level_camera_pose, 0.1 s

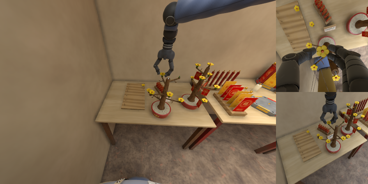R 187 357 627, 0 100 0, 93 0 -37, 35, tips 0 -29 177, 15 28 178, -15 29 178. Base. Head 3 41. Camera 719, 0 66 75, 100 0 0
R547589407500600500593500463035t500500500i500500500m500500500 B500500500 E500500

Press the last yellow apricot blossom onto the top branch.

R548587408500600500593500463052t500489500i500512500m500511500
